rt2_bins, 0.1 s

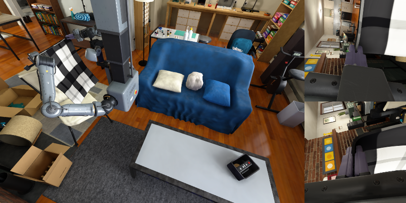R 609 -193 782, 89 42 -18, -17 -7 -98, 7. L 588 197 782, 94 -26 -21, -20 6 -98, 3. Base. Camera -463 783 1310, 16 -66 -74, -96 -29 5

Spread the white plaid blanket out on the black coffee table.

0 128 128 128 128 128 128 254 128 128 128 128 128 128 252 128 128 128
